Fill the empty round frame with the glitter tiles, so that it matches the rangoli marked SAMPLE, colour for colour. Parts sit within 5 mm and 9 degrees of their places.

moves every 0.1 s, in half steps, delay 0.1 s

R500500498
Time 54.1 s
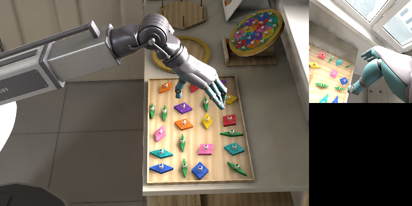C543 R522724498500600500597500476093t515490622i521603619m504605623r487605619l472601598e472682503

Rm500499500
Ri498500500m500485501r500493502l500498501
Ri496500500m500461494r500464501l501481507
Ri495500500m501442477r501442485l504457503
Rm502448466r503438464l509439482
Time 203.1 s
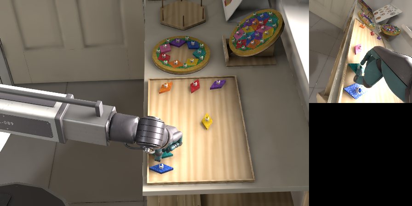C543 R496784504500600500537500593001t518533604i518562604m507536586r492531579l482532570e465732484

Rt500502500i501495499
Rt500501500i500499500
Rt500501498i500498499m500500499r500500498l500500499
Rm500498496r500499496l501499497
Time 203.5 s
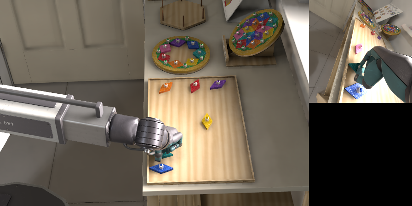C543 R496785504500600500537500593000t518534605i519558604m507536586r492531579l482532570e465733484

Rt500503498i500496498l501499496
R502498500m500498496r500499496l501499496
R500484500m500498496r500499496l501499496
R500472500m500499496r500499496
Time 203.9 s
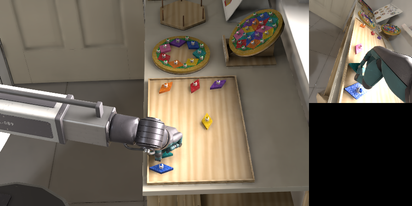C543 R496784504500600500537500593000t518535604i519558604m507534582r492530574l483531566e465733484

R502466508502498500500i501496498r500499496l501500498
R504468520t500501499m500500497
R505478542
R506486566500498500500r500500497
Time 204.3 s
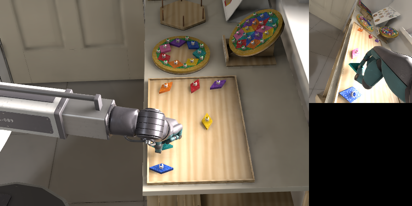C543 R496778507500600500536500593000t518535604i519558604m507533578r492529571l483531563e466728485

R508492590
R511498606500498500500
R511500612
R513500614502498500500
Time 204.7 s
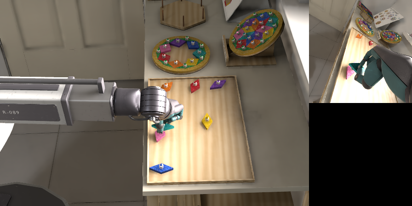C543 R498776527500600499535501594000t518535604i519558604m507533577r492529570l483531562e467726500

R513500614502496500500
R511500614
R511500614502498498500
R511498614
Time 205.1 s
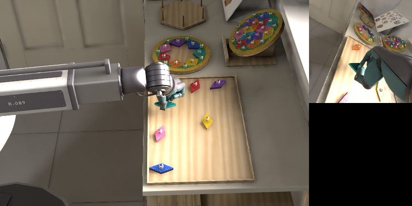C543 R501776551499600499533501594000t518535604i519558604m507533577r492529570l483531562e470726520

R511498614502498500500
R513500614502498500500
R513500614502498500500
R511500614504498500500
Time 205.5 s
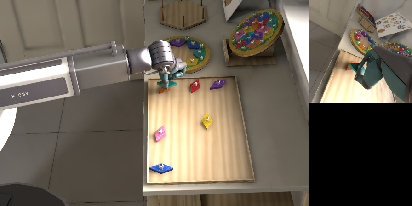C543 R503776576500600499532501595000t518535604i519558604m507533577r492529570l483531562e474726540

R511498614502496498500
R513498612
R513498614502498500500
R511500612
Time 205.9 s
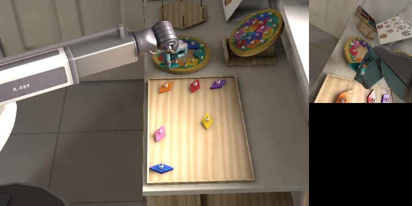C543 R506776600500600499530501596000t518535604i519558604m507533577r492529570l483531562e477726561

R510504600502498500500
R510508582
R507508556502498498500
R505506534
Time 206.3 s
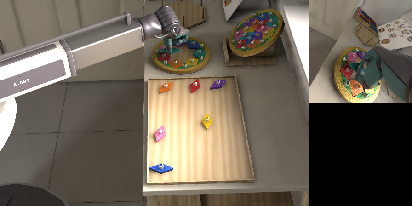C543 R508778620499600499528501596000t518535604i519558604m507533577r492529570l483531562e481726580

R502504516
R502502504502500500500
hold
hold
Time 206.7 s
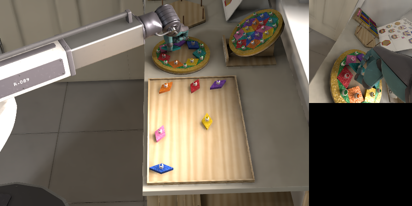C543 R508778623500600500528500596000t518535604i519558604m507533577r492529570l483531562e482727584

hold
R500508498
R500518498500502500500
R500522498
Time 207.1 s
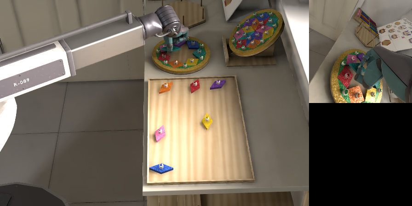C543 R508780623500600500528500596000t518535604i519558604m507533577r492529570l483531562e482728584

R502518498
R500512498
R498508498
R496506498
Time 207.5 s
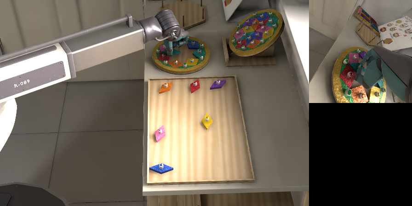C543 R508783623500600500529500596000t518535604i519558604m507533577r492529570l483531562e481731584

R498504498
R498502498
hold
hold
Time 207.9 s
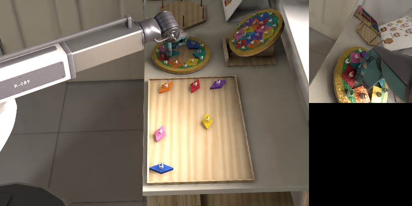C543 R507784623500600500529500596000t518535604i519558604m507533577r492529570l483531562e481732584

hold
R502498498t500501500i500498499r500500499
Rt499500500i500501500r500499500l500500499
Rt500499500r499500500l500500499
R500498498r500500499l500500501
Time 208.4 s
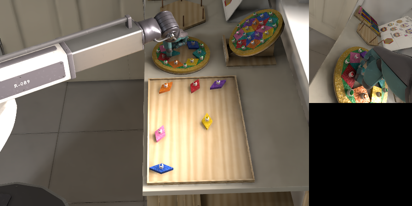C543 R507784623500600500529500596000t518535604i519559605m507533577r492529570l483531562e481732584

Rt500498500i500501500r500501500l500500501
Rt500498500
Rt500494501i499505501m500500501
R502496498t500494500i499507501m500501503r500501503l500501502
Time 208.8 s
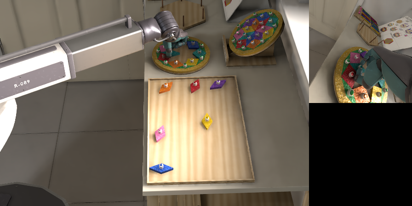C543 R507784623500600500529500596000t518533604i519560605m507533577r492530570l482531562e481732584

R502484498t500497499i499505500r500500505l500501504
R502472496t500500499m500501503l500502504
R502468488500502500500m500501503r499501504l500501506
R505476476500504500500m500501503r499501503
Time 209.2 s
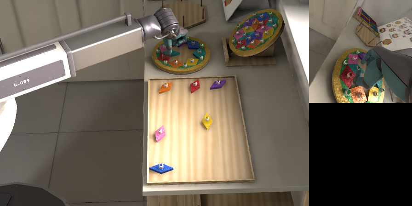C543 R507780622500600500529500596006t518529604i518566605m507534580r492530575l482532566e481730583

R513488456500508500500m500501503l500500504
R520496435500510502500m499501503l500500502
R528498413500510502500m499501503
R532500399500510500500
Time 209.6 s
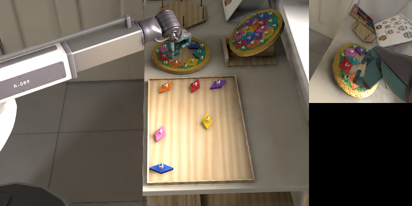C543 R510778612500600500534500594007t518529604i518566605m506535584r491531578l482532570e481727576

R531500391500510500500m500501502
R531500391500510500500
R531500393500508500500
R531500393498510500500
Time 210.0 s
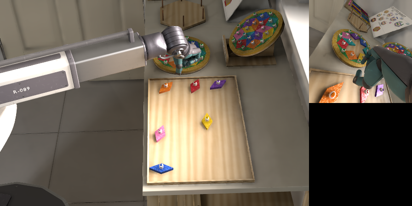C543 R516778590500600501541499591007t518529604i518566605m506536586r491531578l482532570e484727558

R531500393498510500500
R531498393500510500500
R531500393500510500500
R533500391498510500500
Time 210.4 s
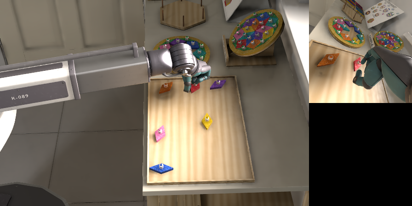C543 R523778568500600501547499588007t518529604i518566605m506536586r491531578l482532570e488727539

R533500391498510500500
R531500395498510500500
R526508407500510500500
R522514423500508500500
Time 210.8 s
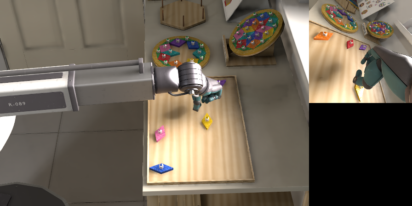C543 R529778546500600500554500584007t518529604i518566605m506536586r491531578l482532570e492727521

R517512446498508500500
R509508466498506500500
R504504484
R502502494
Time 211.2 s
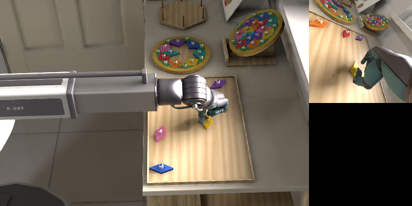C543 R532780535500600500558500582007t518529604i518566605m506536586r491531578l482532570e494729512

hold
hold
R500510498t500502500i500498500
R500520498t500505500i501495499
R500520498
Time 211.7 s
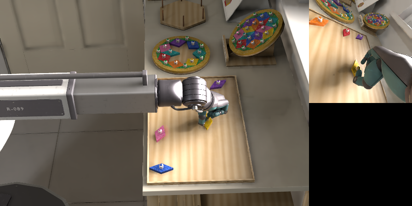C543 R532782535500600500558500582006t518530604i518565605m506536586r491531578l482532570e495730511

R500514498i501495499
Rt500502500i500496499
Ri500496500
Rt500502500i500496499
